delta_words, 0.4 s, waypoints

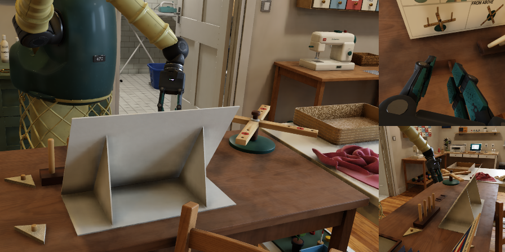R -32 430 1276, -2 86 -52, -100 0 4, 34. Camera 567, 3 33 94, 100 -8 0

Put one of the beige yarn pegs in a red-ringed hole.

R left 141 down 15 near 78 tipnear 15 ccw 19 tipright 2
